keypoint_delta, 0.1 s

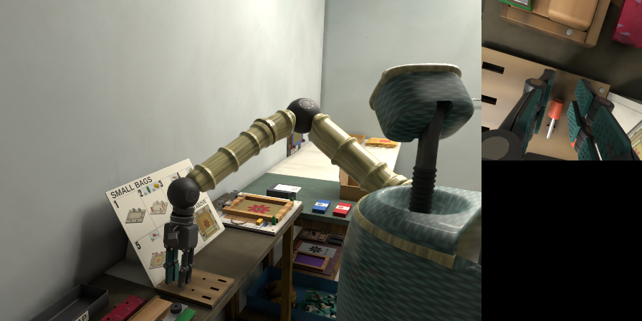R -174 565 905, -8 98 -19, -91 1 42, 28. Camera 595, 0 25 97, 100 1 0

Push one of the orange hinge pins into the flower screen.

R500507500500500501500500500
